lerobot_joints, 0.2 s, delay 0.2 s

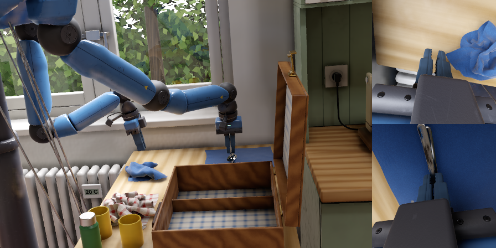R joints -14 45 41 4 -81 -44, 671 -52 46, 6 9 -99, 84 -54 0, 7. L joints -10 -10 123 0 -102 -23, 396 161 64, 18 -3 -98, -54 -84 -7, 10. Torso joints 715. Base. Camera -185 -1514 659, 41 87 -28, 89 -45 -10
{"right_j1.pos": -14.0, "right_j2.pos": 44.7, "right_j3.pos": 41.1, "right_j4.pos": 4.2, "right_j5.pos": -81.3, "right_j6.pos": -43.8, "right_grip.pos": 8, "left_j1.pos": -9.9, "left_j2.pos": -10.4, "left_j3.pos": 122.9, "left_j4.pos": -0.1, "left_j5.pos": -101.8, "left_j6.pos": -23.0, "left_grip.pos": 11, "t1.pos": 715.3, "forward.pos": 0.0, "left.pos": 0.0, "turn_left.pos": 0.0}

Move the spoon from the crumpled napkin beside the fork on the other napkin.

{"right_j1.pos": -14.0, "right_j2.pos": 45.6, "right_j3.pos": 36.9, "right_j4.pos": 4.2, "right_j5.pos": -78.0, "right_j6.pos": -43.5, "right_grip.pos": 0, "left_j1.pos": -9.9, "left_j2.pos": -10.4, "left_j3.pos": 123.0, "left_j4.pos": -0.1, "left_j5.pos": -101.8, "left_j6.pos": -23.0, "left_grip.pos": 11, "t1.pos": 715.3, "forward.pos": 0.0, "left.pos": 0.0, "turn_left.pos": 0.0}
